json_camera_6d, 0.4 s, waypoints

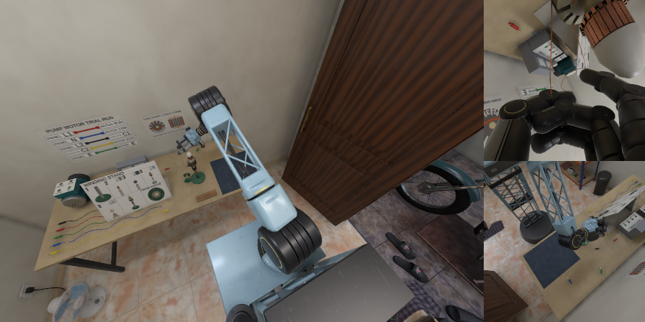R -427 -91 1083, -83 54 17, 7 40 -91, 0, tips 0 3 158, 30 31 178, 0 -21 119, -30 -25 119. Base. Camera 1092, 0 -63 -78
{"arm": {"position": [-0.427, -0.091, 1.083], "rotation": [0.558, 0.742, 0.371, 0.072, 0.402, -0.913], "gripper": 0.000, "thumb": [0.000, 0.003, 0.158], "index": [0.030, 0.031, 0.178], "middle": [0.000, -0.021, 0.119], "ring": [-0.030, -0.025, 0.119]}, "base": [0.000, 0.000, 0.000]}

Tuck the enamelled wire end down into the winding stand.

{"arm": {"position": [-0.429, -0.101, 1.098], "rotation": [0.534, 0.720, 0.444, 0.132, 0.448, -0.884], "gripper": 0.000, "thumb": [0.000, 0.013, 0.152], "index": [0.030, 0.031, 0.178], "middle": [0.000, -0.026, 0.119], "ring": [-0.030, -0.025, 0.119]}, "base": [0.000, 0.000, 0.000]}
